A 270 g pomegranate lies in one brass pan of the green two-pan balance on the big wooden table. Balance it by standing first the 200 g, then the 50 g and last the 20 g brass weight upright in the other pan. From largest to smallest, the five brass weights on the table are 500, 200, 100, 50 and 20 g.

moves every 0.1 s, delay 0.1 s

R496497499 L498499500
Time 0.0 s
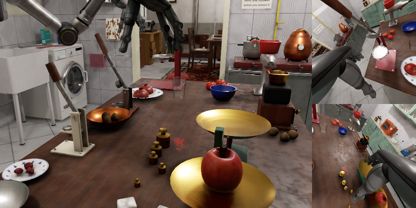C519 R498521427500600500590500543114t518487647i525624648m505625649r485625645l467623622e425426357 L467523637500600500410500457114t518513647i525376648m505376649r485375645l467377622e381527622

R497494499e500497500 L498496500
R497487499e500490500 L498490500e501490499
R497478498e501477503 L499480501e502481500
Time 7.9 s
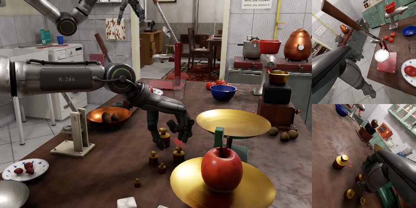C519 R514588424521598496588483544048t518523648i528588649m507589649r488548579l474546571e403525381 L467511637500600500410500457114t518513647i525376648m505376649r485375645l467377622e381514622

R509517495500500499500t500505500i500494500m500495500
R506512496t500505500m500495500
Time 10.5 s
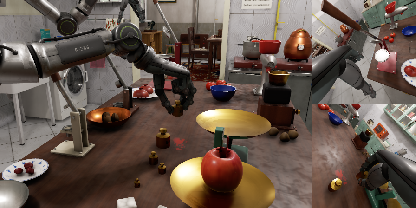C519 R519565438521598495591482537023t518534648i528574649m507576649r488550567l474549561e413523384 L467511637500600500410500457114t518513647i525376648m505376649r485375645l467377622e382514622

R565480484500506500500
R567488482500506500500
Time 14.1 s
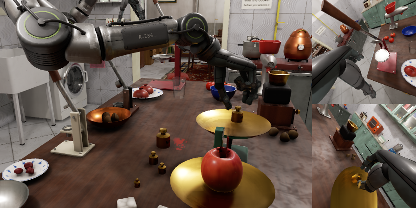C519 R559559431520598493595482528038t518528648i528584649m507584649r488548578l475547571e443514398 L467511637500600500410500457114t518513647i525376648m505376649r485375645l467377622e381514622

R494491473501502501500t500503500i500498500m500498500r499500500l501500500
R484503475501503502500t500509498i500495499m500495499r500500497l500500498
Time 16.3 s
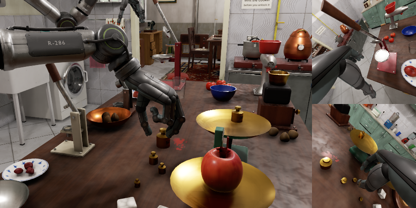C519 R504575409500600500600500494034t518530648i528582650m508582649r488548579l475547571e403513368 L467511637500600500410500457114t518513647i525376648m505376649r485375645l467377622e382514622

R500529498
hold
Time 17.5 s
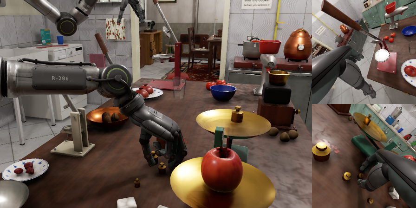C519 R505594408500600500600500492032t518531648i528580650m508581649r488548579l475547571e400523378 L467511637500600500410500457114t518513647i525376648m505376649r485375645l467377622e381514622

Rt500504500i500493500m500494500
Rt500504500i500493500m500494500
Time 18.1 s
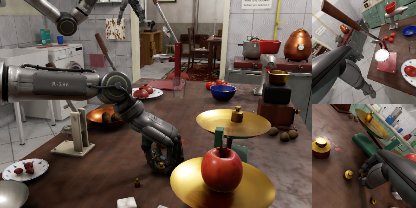C519 R505598407501600499600499492013t518538648i529567650m508569650r488548579l475547571e400525380 L467511637500600500410500457114t518513647i525376648m505376649r485375645l467377622e382514622

Rt501509497i499495498m499498498r500500498l500500499
Rt501514496i499493498m499497497r500500496l501500497
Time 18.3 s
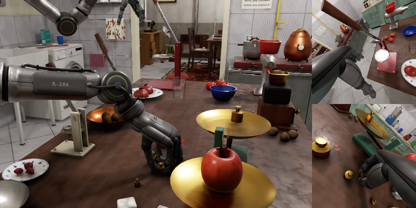C519 R505598407501600499600499492013t518537649i529567650m508567650r488548579l475547571e400525380 L467511637500600500410500457114t518513647i525376648m505376649r485375645l467377622e382514622

Rt501511497i499495498
R498498501r500500496l501501497
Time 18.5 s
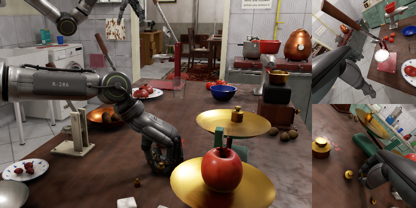C519 R505598407500600499600499492011t518538648i529566650m507568649r488548577l474547570e400525380 L467511637500600500410500457114t518513647i525376648m505376649r485375645l467377622e382514622

R499493502i498494498r500500497l501501497
R500488503501500501500m500496499r500500497
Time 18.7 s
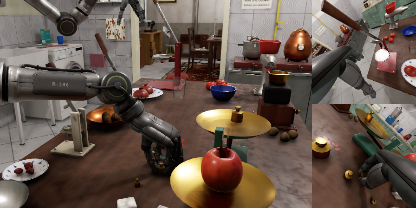C519 R505598407501600499600499492011t517539648i529566650m507568649r488548575l475547568e400525380 L467511637500600500410500457114t518513647i525376648m505376649r485375645l467377622e382514622

R507486504r500501497l500500497
R514485506r500501497l500500497
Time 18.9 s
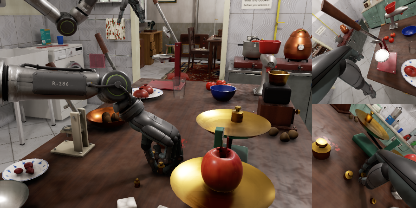C519 R505597408501600500600499492011t517539648i529566650m507568649r488548573l475548566e400525379 L467511637500600500410500457114t518513647i525376648m505376649r485375645l467377622e382514622

R518478506500502500500t502511497r500501497
R519467505500505500500r500501497l500501497
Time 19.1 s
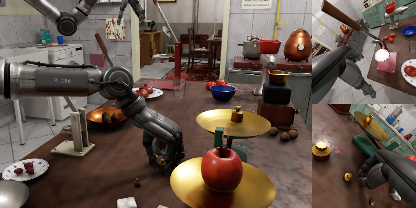C519 R507595408500600500600500492011t517538648i529566650m507568649r488548571l475548564e402524379 L467511637500600500410500457114t518513647i525376648m505376649r485375645l467377622e382514622

R516453503500510500500
R515442503500515500500i499493498m500495498r499501498
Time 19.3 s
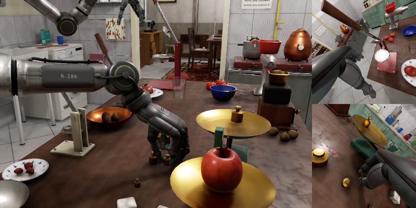C519 R510591409500600500600500491011t518539648i529566650m507568649r488549569l475548563e405523379 L467511637500600500410500457114t518513647i525376648m505376649r485375645l467377622e381514622

R518436502500519500500t502513497r499502498l500501499
R524436503499521500500i498492497
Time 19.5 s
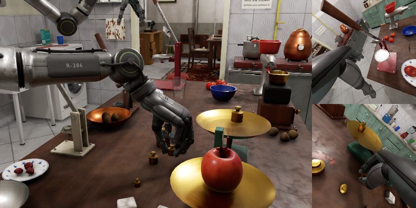C519 R513583410500600501599500484011t518539648i529566650m507568649r488549568l474549561e408520377 L467511637500600500410500457114t518513647i525376648m505376649r485375645l467377622e381514622

R534442505499521500500
R543452508499521500500
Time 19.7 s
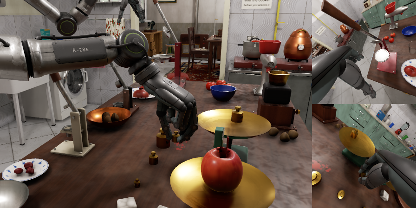C519 R515576410500600501597500476010t518539648i529566650m508568649r488550567l474549561e413517376 L467511637500600500410500457114t518513647i525376648m505376649r485375645l467377622e381514622

R553466510500521500500
R559480512500520500500
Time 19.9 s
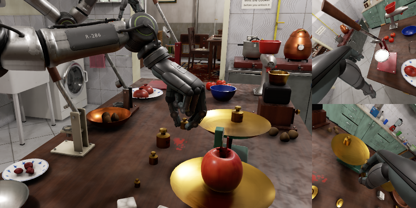C519 R522566411500600500593500463010t518539648i529566650m508568649r488551567l474550561e421515379 L467511637500600500410500457114t518513647i525376648m505376649r485375645l467377622e381514622

R559494513500517500500
R554503512499512500500
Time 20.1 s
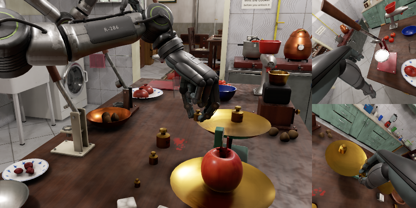C519 R531562412500600501588501453010t518539648i529566650m508568649r488551567l474550561e429515386 L467511637500600500410500457114t518513647i525376648m505376649r485375645l467377622e381514622

R541509510
R527510507499503499500
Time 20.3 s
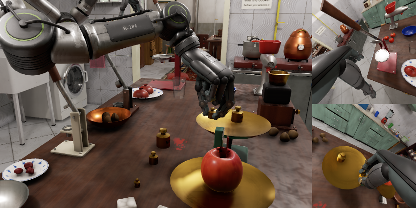C519 R538562414499600501585501447010t518539648i529566650m508568649r488551567l474550561e438515394 L467511637500600500410500457114t518513647i525376648m505376649r485375645l467377622e381514622

R513508504
hold
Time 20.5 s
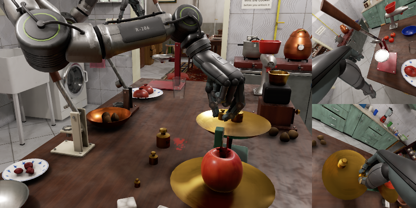C519 R546564416499600501583501444010t518539648i529566650m508568649r488551567l474550561e442515400 L467511637500600500410500457114t518513647i525376648m505376649r485375645l467377622e381514622

R501501501
hold
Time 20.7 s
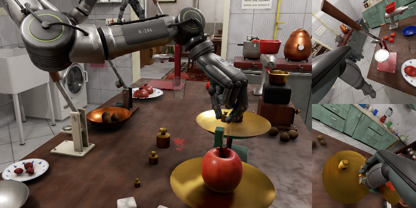C519 R547565416499600500583501444010t518539648i529566650m508568649r488551567l474550561e443516401 L467511637500600500410500457114t518513647i525376648m505376649r485375645l467377622e381514622

hold
hold
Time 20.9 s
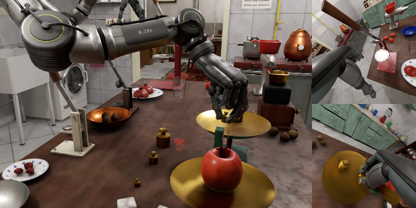C519 R547565416500600500583500444010t518539648i529566650m508568649r488551567l474550561e443516402 L467511637500600500410500457114t518513647i525376648m505376649r485375645l467377622e381514622

R500503500
R501507500
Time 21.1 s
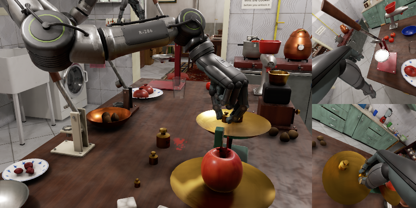C519 R548565416500600500583500444010t518539648i529566650m508568649r488551567l474550561e443516402 L467511637500600500410500457114t518513647i525376648m505376649r485375645l467377622e381514622

R501511499
R501512500
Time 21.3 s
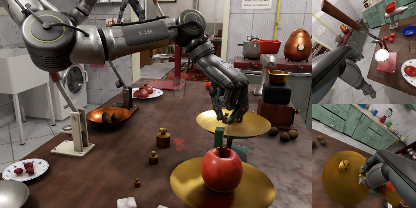C519 R548566416500600500583500444010t518539648i529566650m508568649r488551567l474550561e443516402 L467511637500600500410500457114t518513647i525376648m505376649r485375645l467377622e381514622

R500510500
R500508501t502510497i499494498m500496498
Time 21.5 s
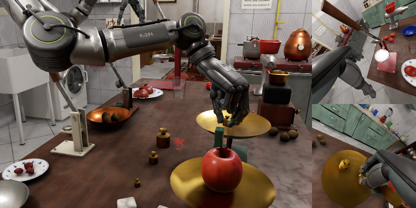C519 R548568416500600500583500444010t518539648i529566650m508568649r488551567l474550561e443517403 L467511637500600500410500457114t518513647i525376648m505376649r485375645l467377622e381514622

R499505501t500503499i500498499m500499499
R499504500t500499500i500501500m500501500
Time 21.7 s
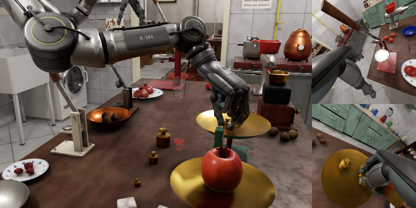C519 R549570416500600500583500444010t518539648i529566650m508568649r488551567l474550561e443517404 L467511637500600500410500457114t518513647i525376648m505376649r485375645l467377622e381514622

hold
Rt500499500i499501500m500501500
